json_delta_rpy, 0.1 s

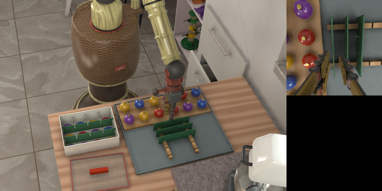R 665 46 108, 0 0 -100, 99 -15 0, 23. Base. Camera 1717 -641 1557, -61 32 -73, 43 90 3

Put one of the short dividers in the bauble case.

{"arm": {"position": {"x": 0.0, "y": 4.6, "z": -10.2}}}
